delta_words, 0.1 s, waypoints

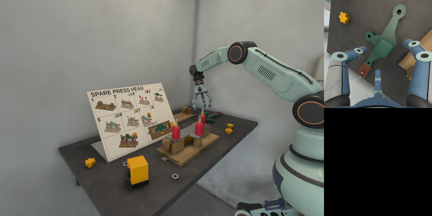R 291 296 1034, 23 94 -27, -65 35 67, 92, tips 0 -38 147, 61 35 147, -46 27 146. Base. Camera 391, 0 29 96, 100 -1 0

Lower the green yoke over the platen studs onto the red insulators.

R right 3 down 18 near 1 close 1t500500500i501501499m499500500 B500500500
